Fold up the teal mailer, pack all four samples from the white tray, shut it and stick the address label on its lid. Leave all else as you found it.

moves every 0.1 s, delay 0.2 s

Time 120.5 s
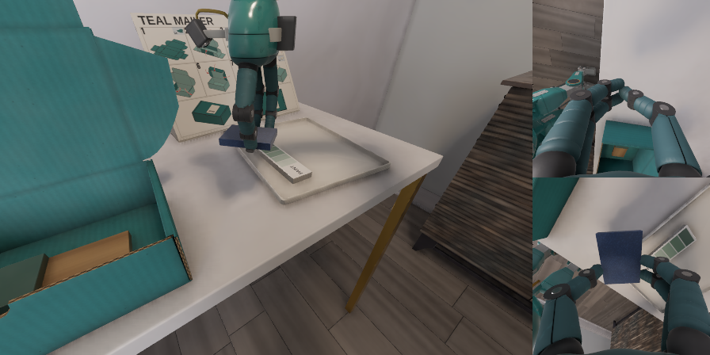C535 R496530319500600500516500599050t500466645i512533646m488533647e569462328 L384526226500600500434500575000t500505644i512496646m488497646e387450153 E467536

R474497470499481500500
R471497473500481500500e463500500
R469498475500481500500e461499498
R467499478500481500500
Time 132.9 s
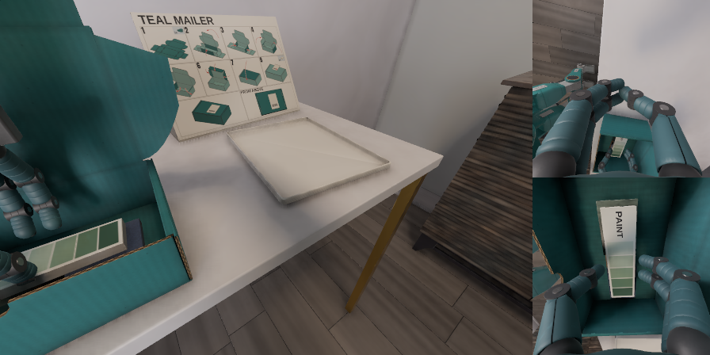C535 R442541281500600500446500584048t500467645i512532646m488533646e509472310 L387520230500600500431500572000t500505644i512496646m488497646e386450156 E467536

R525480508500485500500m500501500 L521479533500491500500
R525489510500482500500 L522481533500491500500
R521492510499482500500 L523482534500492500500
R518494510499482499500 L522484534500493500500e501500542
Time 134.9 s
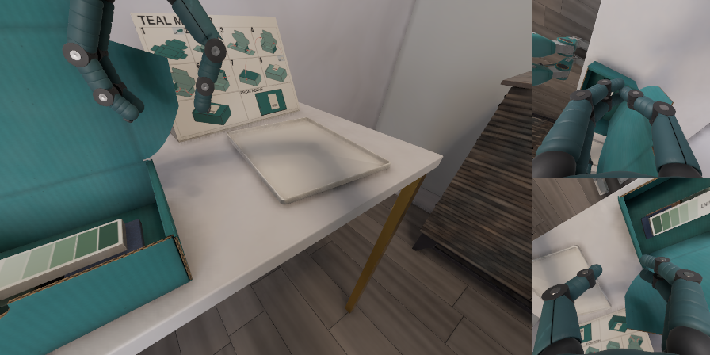C535 R475515306499600500403499474053t500464645i512534646m488535646e546458327 L407502260500600500416500554000t500505644i512496646m488497646e383454189 E467536

R511493517500482500500
R511493517500481500500
R510494516500481500500
R510494517500481500500
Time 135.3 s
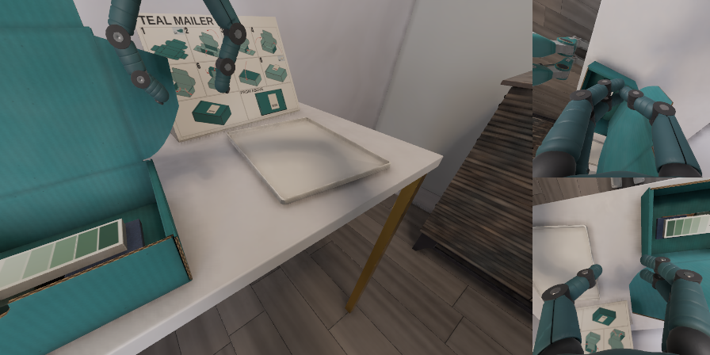C535 R479512313500600500414500449053t500464645i512534646m488535646e552456328 L406502260500600500416500554000t500505644i512496646m488497646e383454189 E467536

R510493517500481500500e511493500
R510492518500481500500
R511491520501482500500
R514488528501484500500
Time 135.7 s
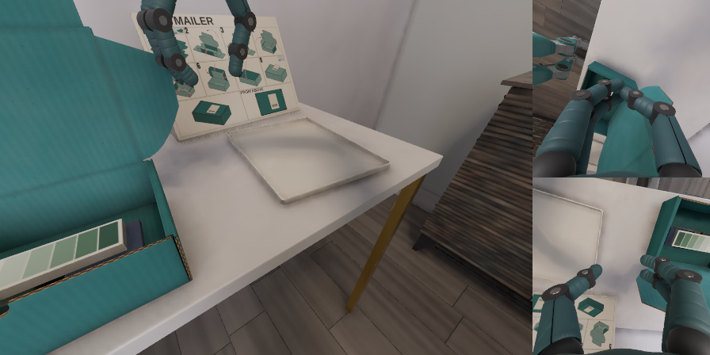C535 R484509320500600500433500426053t500464645i512534646m488535646e558455328 L406502260500600500416500554000t500505644i512496646m488497646e383454190 E467536

R516486533500488500500
R511491522500493500500
R504497507
hold
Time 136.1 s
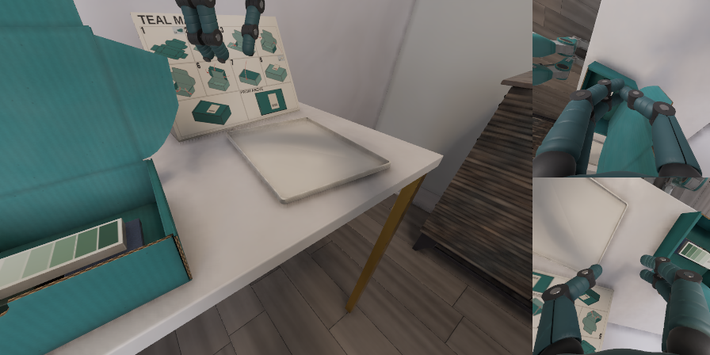C535 R489504332500600500452500412053t500464645i512534646m488535646e563453328 L406502260500600500416500554000t500505644i512496646m488497646e382454190 E467536

hold
hold
hold
B497502500
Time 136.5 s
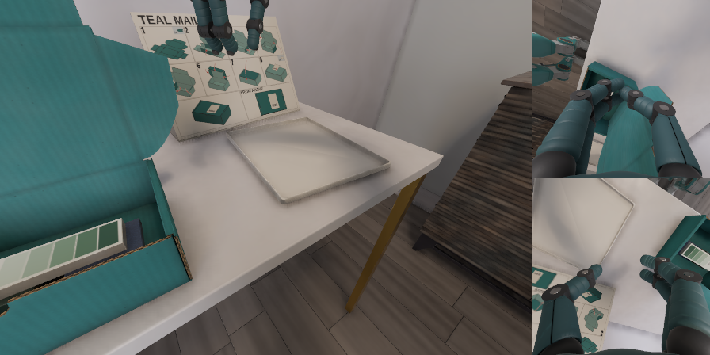C535 R490503334500600500454500411053t500464645i512534646m488535646e564452328 L406502260500600500416500554000t500505644i512496646m488497646e382454190 E467536

B488507498
B475515496
B463522495
B455527494
L500499497 B451530493
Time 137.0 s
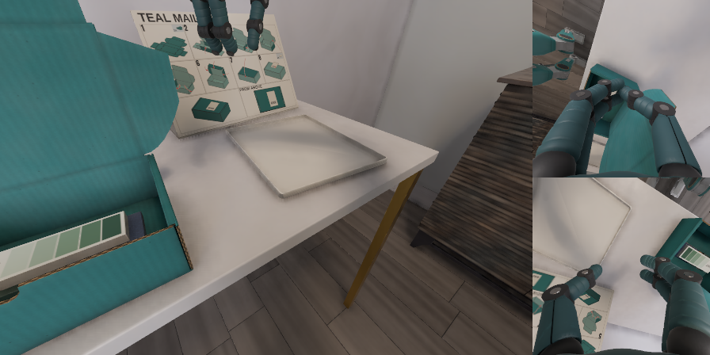C536 R490503334500600500454500411053t500464645i512534646m488535646e564452326 L407502260500600499416500554000t500505644i512496646m488497646e383453188 E467536

B452530493
B455527493
B462522494
B473516496
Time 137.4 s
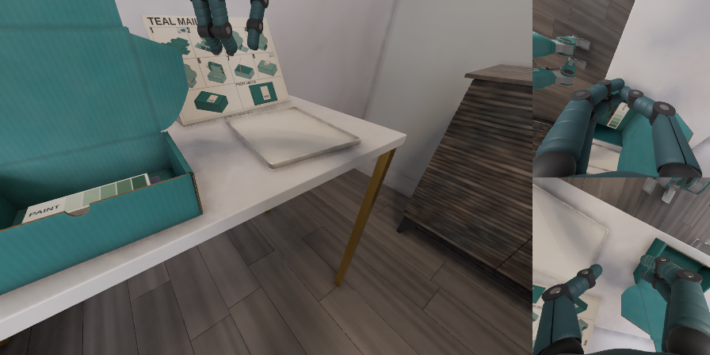C535 R490503334500600500454500411053t500464645i512534646m488535646e564452328 L406502260500600500416500554000t500505644i512496646m488497646e382454190 E467536

B486509498
hold
hold
hold
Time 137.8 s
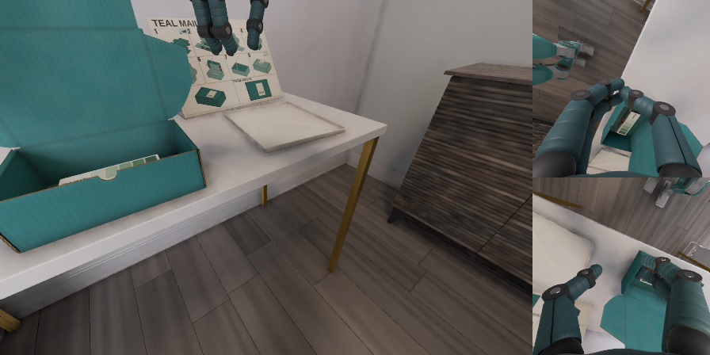C535 R490502334500600501454501411053t500464645i512534646m488535646e564452329 L406502260500600501416499554000t500505644i512496646m488497646e382454191 E467536

hold
hold
hold
hold
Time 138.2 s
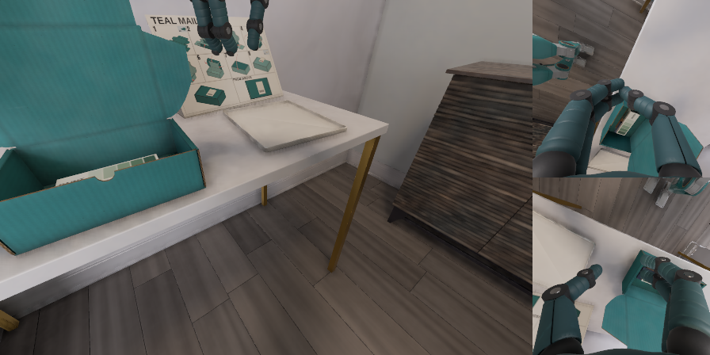C535 R490503334500600500454500411053t500464645i512534646m488535646e564452327 L406502260500600500416500554000t500505644i512496646m488497646e382454189 E467536

hold
hold
hold
E508496
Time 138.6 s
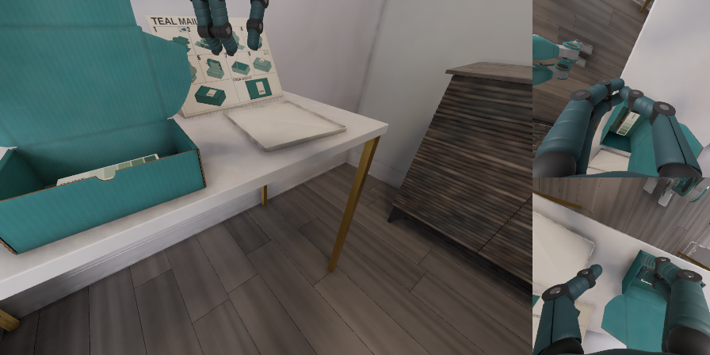C535 R490503334500600500454500411053t500464645i512534646m488535646e564452327 L406502260500600500416500554000t500505644i512496646m488497646e382454189 E467536

E532485
E564470
E593457
E605451
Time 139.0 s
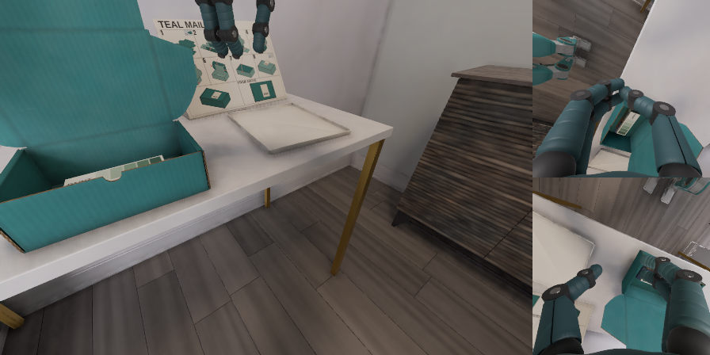C534 R494503334500600500450500413053t500464645i512534646m488535646e568453325 L408502264500600500418500558000t500505644i512496646m488497646e381454194 E469534

E597455
E570468
hold
hold
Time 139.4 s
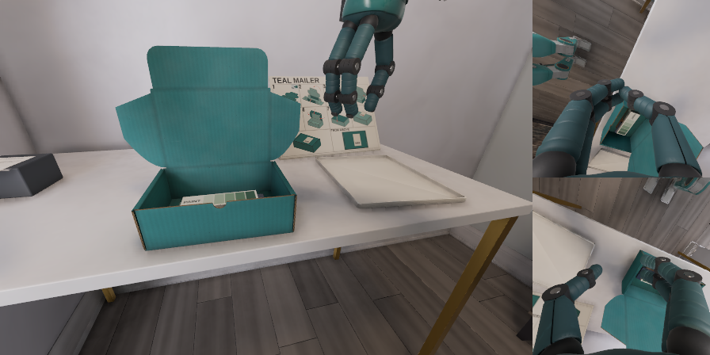C523 R538508327500600500420500440053t500464645i512534646m488535646e601457289 L430507296500600500448500585000t500505644i512496646m488497646e378459243 E492524

hold
hold
hold
hold
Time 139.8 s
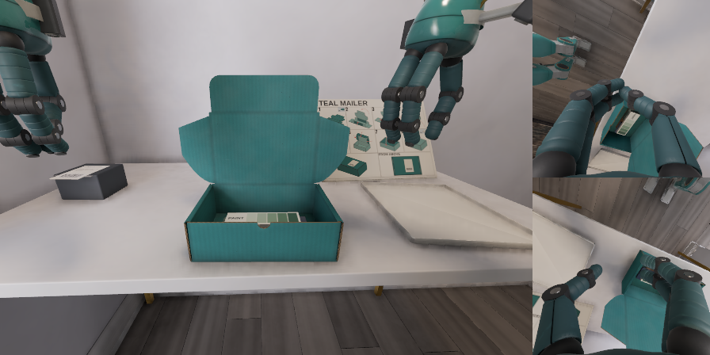C520 R551509321500600500413500452053t500464645i512534646m488535646e609459275 L440508305500600500460500592000t500505644i512496646m488497646e381460260 E500520

R501499501500500501500t500501500m500499500 L502499502501501500500
R507496505500500508500t500509500i500491500m500491500 L514490514506503500500
R513494509501500515500t500503500i500498500m500498500 L528481527512506501500
R516493514502499518500t500513497i500490498m500490498 L535477532515508502500
R513494518504497518500t500505500i500496500m500495500 L535477533516508502500
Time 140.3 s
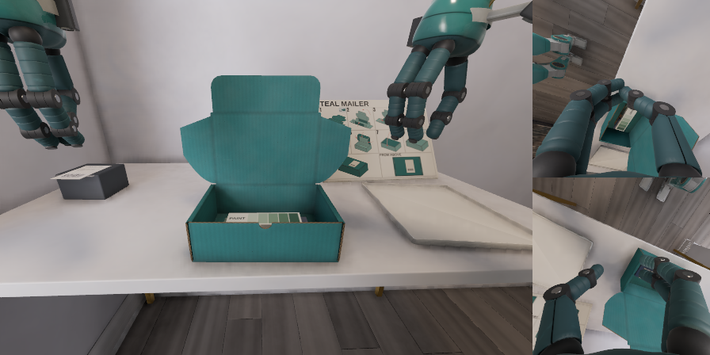C520 R553508322492600500413493452046t500468645i512531646m488531646e611459273 L444505310500600506463494593000t500505644i512496646m488497646e383460262 E500520

R508495522506493516500 L533477533516508501500
R503496526508490513500t500501501i500498501m500497501 L533477533516508501500
R500498529509488510500t500503500m500498500 L533478533516508501500
R498500530510486508500t500516495i500488497m500488497 L534478533516508501500
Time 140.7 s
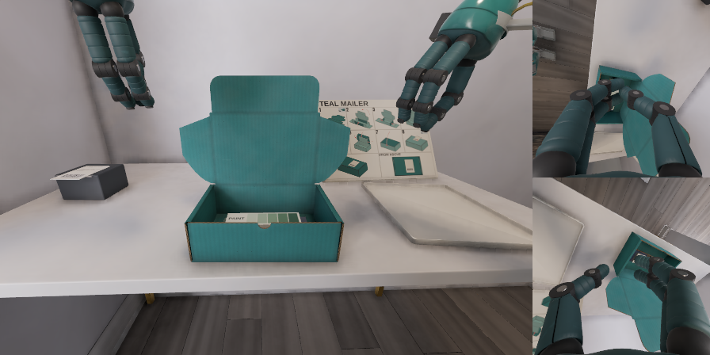C520 R556505331467594504421475444034t500474645i512526646m488525646e617463268 L459495325499596529475471593000t500505644i512496646m488497646e394457271 E500520

R497500530511486506500t500503500i500498500m500498500 L534477532516508501500
R497499530512486506500t500511497i500491498m500490498 L533477532516508501500
R497500530512486506500t500492503i500504502m500505502e486505512 L532478533516508501500e524491509
R497501530511486506500m500504501 L532480535515508501500
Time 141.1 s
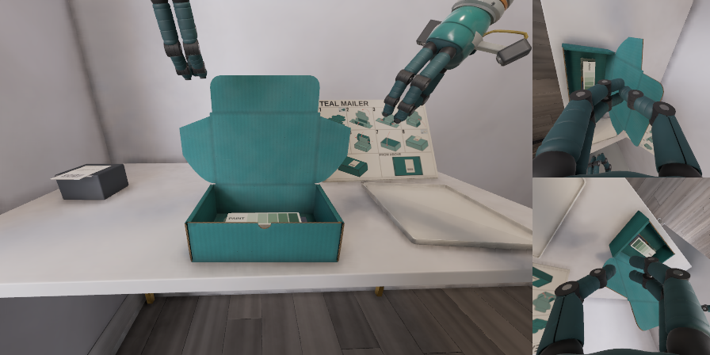C520 R555505344455589509437476426019t500483643i512520645m488519645e613467272 L474485340502586551487450586000t500505644i512496646m488497646e406454278 E500520

R497499530511486507500 L531483538513507500500
R496500530511486507500 L528489541510505500500
R497500529511487506500 L523497543507503500500
R497500527511488505500 L519503543
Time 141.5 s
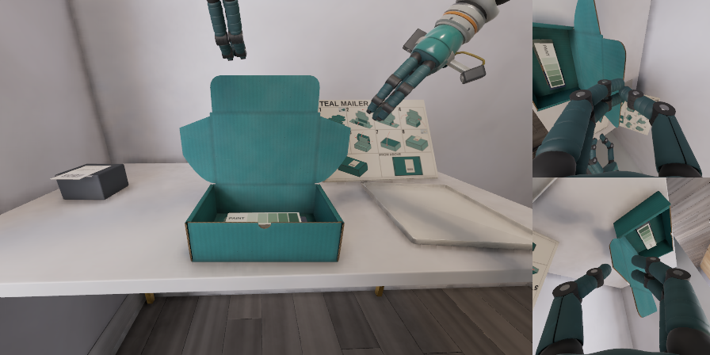C520 R553504358443581512457483411028t500477646i512522647m488522646e604470278 L487476356507575566496434575000t500505644i512496646m488497646e417451283 E500520

R498500518507492503500 L514508533503501500500
R499500507503497501500 L509514518504500500500
R500500501 L504517503505500499500
L502515490507501499500
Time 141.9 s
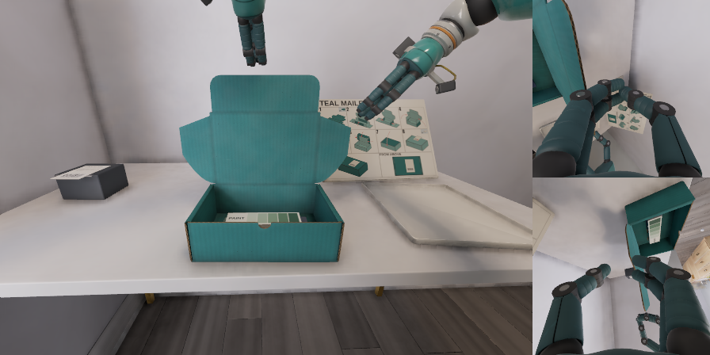C520 R551504367436576512472491404029t500476646i512523647m488523646e590469285 L495478372508571570499430571000t500505644i512496646m488497646e432453286 E500520

L500511484508501499500
L499509481509500499500
L500512482508500500500
L500516485506501500500
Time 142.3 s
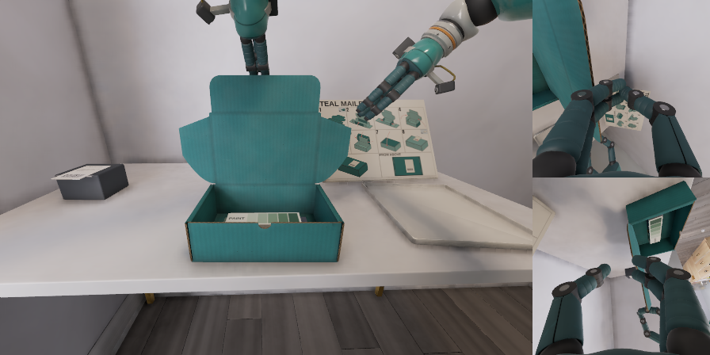C520 R552504367436576513472492404029t500476646i512523647m488523646e590469286 L496482369509562578498422563000t500506644i512499646m488498646e427457286 E500520

L500518489505500500500
L500520491504500500500i500495501
L500524490506500500500t500497499
L500530487508500500500
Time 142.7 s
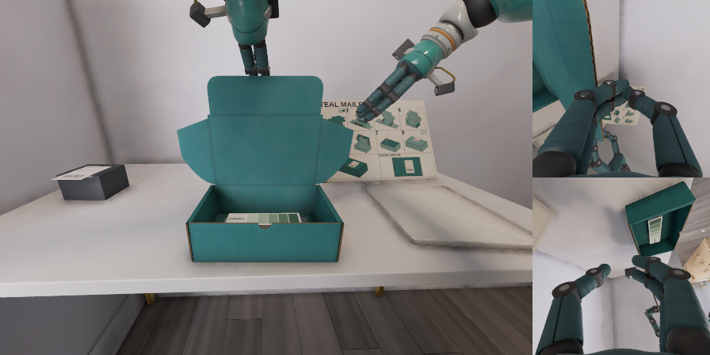C520 R552505367436576513472492404029t500476646i512523647m488523646e590470286 L496482362509553584498416554000t500508645i512503644m488502645e422459286 E500520

L500541487509501500500i500491502
L500545492511501500500t500496498
L499533494511500499500t500498499e496523498
L499531493507500499500
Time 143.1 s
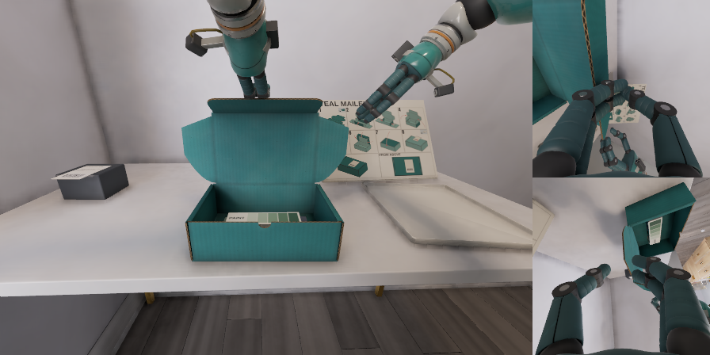C520 R552505367436576512472492404029t500476646i512523647m488523646e590470286 L496493356510543590499410544000t500507645i512500644m488499645e418466285 E500520

L498530499503500500500
L498530507
L498522509
L498512505t500500499
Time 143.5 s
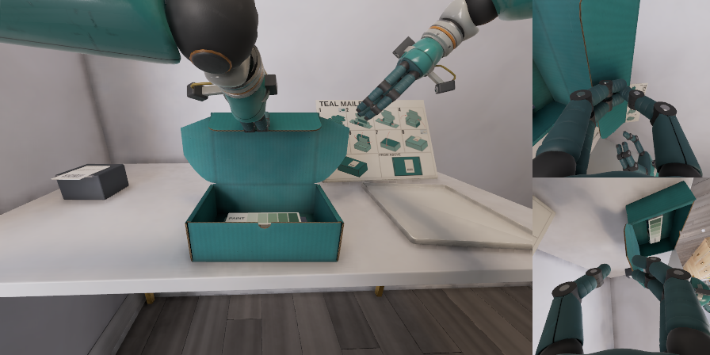C520 R552504367436576513472492404029t500476646i512523647m488523646e590469286 L496505355511535593499407535000t500506644i512499644m488498646e417475284 E500520

hold
Li500495502
hold
hold
